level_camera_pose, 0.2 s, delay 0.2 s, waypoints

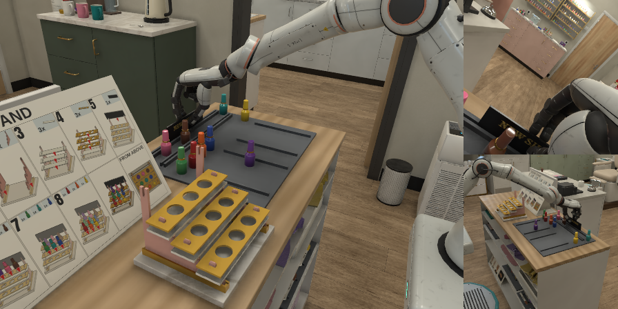R -119 442 1022, -24 96 12, -86 -27 43, 16, tips 21 48 177, 34 85 178, 9 85 178, -14 57 94, -30 56 85. Base. Camera 509, 2 49 87, 100 -4 0
R470610506476596512414473543016t500500500i500500500m500500500r500500500l500500500 B500500500

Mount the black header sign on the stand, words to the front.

R470610506477597512414474544002t500507500i500491500m500492500r500500501 B501501500
